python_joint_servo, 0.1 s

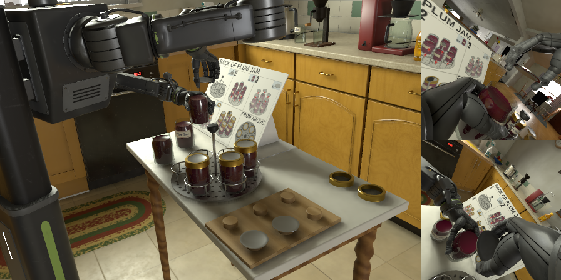R joints 98 46 -98 129 57 -72 76, 461 -88 261, -1 0 -100, 97 26 -1, 50, tips 12 7 104, 18 70 105, 3 69 105, -10 64 102, -23 65 92. L joints 57 29 -85 79 -19 40 158, 462 -65 176, -63 -76 -17, -77 64 0, 61, tips 12 -2 105, 17 -80 107, 3 -72 105, -10 -74 103, -24 -76 91. Torso joints 730. Base. Camera -354 -848 532, 68 62 -39, 65 -75 -7
right.servo_j([1.704, 0.797, -1.718, 2.255, 0.988, -1.263, 1.322])
right.gripper.move(0.050)
right.move_thumb(0.012, 0.007, 0.104)
right.move_index(0.018, 0.070, 0.105)
right.move_middle(0.003, 0.069, 0.105)
right.move_ring(-0.010, 0.064, 0.102)
right.move_little(-0.023, 0.065, 0.092)
left.servo_j([1.000, 0.513, -1.488, 1.387, -0.338, 0.692, 2.760])
left.gripper.move(0.061)
left.move_thumb(0.012, -0.002, 0.105)
left.move_index(0.017, -0.080, 0.107)
left.move_middle(0.003, -0.072, 0.105)
left.move_ring(-0.010, -0.074, 0.103)
left.move_little(-0.024, -0.076, 0.091)
torso.move(0.730)
base.move(0.000, 0.000, 0.000)

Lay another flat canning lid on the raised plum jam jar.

right.servo_j([1.803, 0.672, -1.776, 2.194, 1.040, -1.242, 1.395])
right.gripper.move(0.035)
right.move_thumb(0.012, 0.010, 0.105)
right.move_index(0.018, 0.068, 0.105)
right.move_middle(0.003, 0.070, 0.105)
left.servo_j([1.004, 0.516, -1.490, 1.393, -0.339, 0.686, 2.763])
left.gripper.move(0.047)
left.move_thumb(0.015, -0.045, 0.099)
left.move_index(0.017, -0.061, 0.109)
left.move_middle(0.003, -0.059, 0.102)
left.move_ring(-0.010, -0.069, 0.102)
left.move_little(-0.024, -0.074, 0.091)
